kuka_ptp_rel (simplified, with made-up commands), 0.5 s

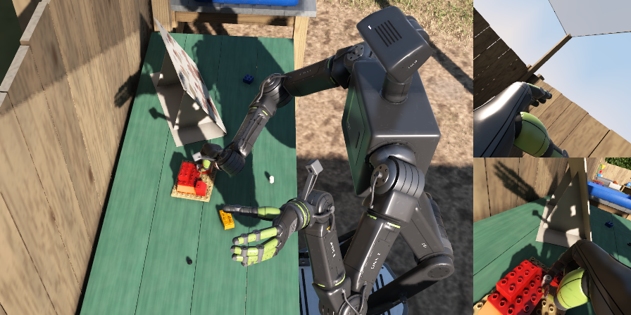R joints 50 22 -81 83 11 -107 151, 522 -200 55, 40 -11 -91, 8 -98 16, 2, tips 15 35 123, 16 59 125, 7 45 63, -10 43 56, -22 42 51. L joints 29 42 15 138 -14 -76 105, 433 446 622, 98 9 16, 14 -92 -35, 96, tips 15 12 123, 21 -106 124, 4 -106 125, -13 -107 122, -28 -104 102. Torso joints 455. Base. Camera 457 1074 1512, -3 -67 -74, -100 3 2

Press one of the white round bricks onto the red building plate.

R: PTP_REL {A1 -0.36, A2 -0.19, A3 -0.08, A4 -0.54, A5 -0.24, A6 0.44, A7 0.17}
R: GRIP(0.0)
R: SET_thumb({thumb_x 0.8, thumb_y -0.1, thumb_z 1.3})
L: PTP_REL {A1 0.11, A2 -0.05, A3 -0.22, A4 -0.15, A5 -0.15, A6 0.05, A7 0.02}
